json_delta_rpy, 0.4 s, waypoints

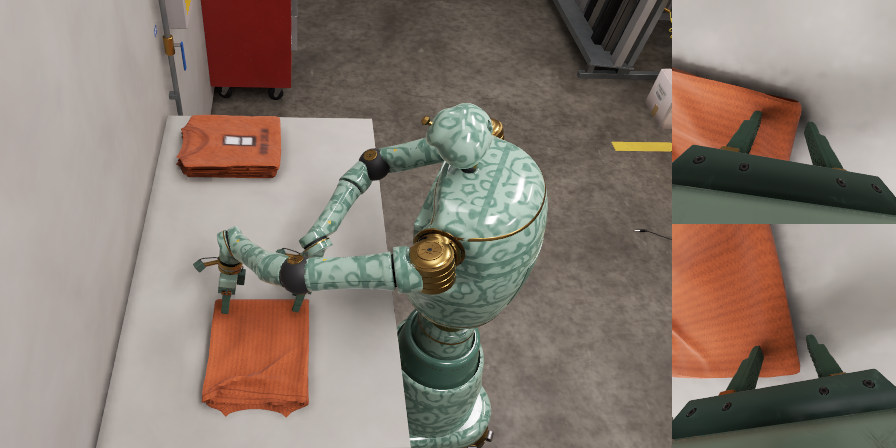R 416 207 34, 12 33 -94, 40 -88 -26, 60. L 595 297 32, 1 29 -96, 41 -87 -26, 60. Base. Camera -40 1172 1563, 23 -63 -75, -92 -39 5

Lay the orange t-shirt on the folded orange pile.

{"right": {"position": {"x": 0.6, "y": -0.3, "z": -9.2}}, "left": {"position": {"x": -1.1, "y": -0.4, "z": -10.1}, "rotation": {"roll": 0.0, "pitch": -0.1, "yaw": 0.0}}, "base": {"forward": 0.1, "left": -0.2, "turn_left": 0.0}}
